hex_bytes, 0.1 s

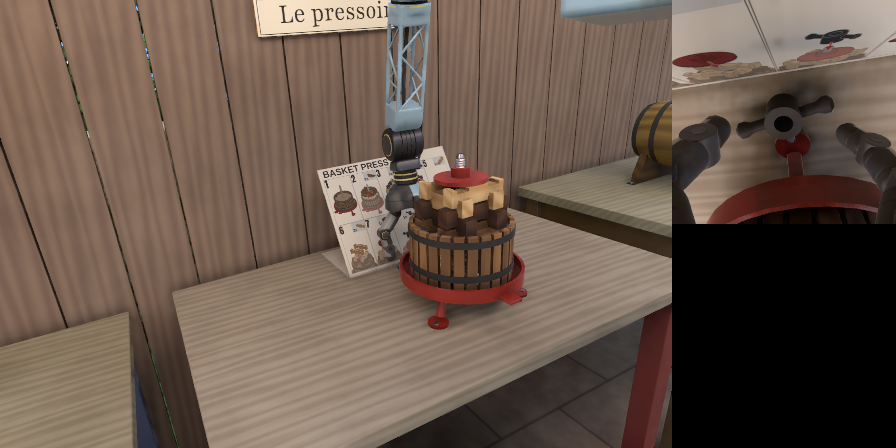R 158 468 1042, 4 100 -8, 97 -2 24, 95, tips 0 -60 176, 30 122 159, 0 58 178, -30 124 157. Camera 525, -3 34 94, 100 9 0

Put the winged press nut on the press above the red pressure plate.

80180183A80080080060F800810800800800800800800800800800800
